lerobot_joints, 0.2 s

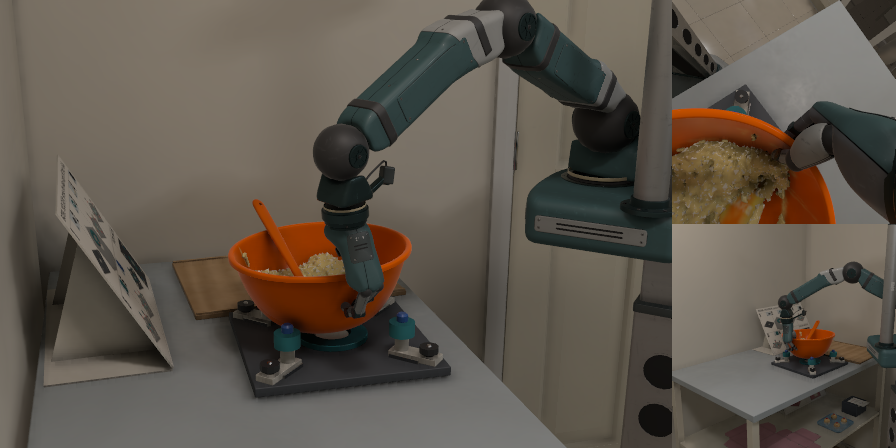R joints -70 52 69 64 -75, 283 526 130, 47 -41 -78, -68 40 -62, 0, tips 15 41 123, 21 55 127, 4 54 124. Torso joints 712. Base. Camera -313 1590 606, 48 -83 -28, -86 -50 0
{"j1.pos": -69.9, "j2.pos": 52.1, "j3.pos": 69.2, "j4.pos": 63.8, "j5.pos": -75.5, "grip.pos": 0, "thumb_x.pos": 15.2, "thumb_y.pos": 40.9, "thumb_z.pos": 123.3, "index_x.pos": 20.8, "index_y.pos": 54.6, "index_z.pos": 126.6, "middle_x.pos": 4.0, "middle_y.pos": 54.3, "middle_z.pos": 124.4, "t1.pos": 712.3, "forward.pos": 0.0, "left.pos": 0.0, "turn_left.pos": 0.0}

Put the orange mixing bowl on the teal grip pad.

{"j1.pos": -69.9, "j2.pos": 53.8, "j3.pos": 67.5, "j4.pos": 64.3, "j5.pos": -75.3, "grip.pos": 0, "thumb_x.pos": 14.7, "thumb_y.pos": 63.9, "thumb_z.pos": 113.4, "index_x.pos": 18.6, "index_y.pos": 22.1, "index_z.pos": 108.7, "middle_x.pos": 4.8, "middle_y.pos": 43.0, "middle_z.pos": 118.4, "t1.pos": 712.7, "forward.pos": 0.0, "left.pos": 0.0, "turn_left.pos": 0.0}
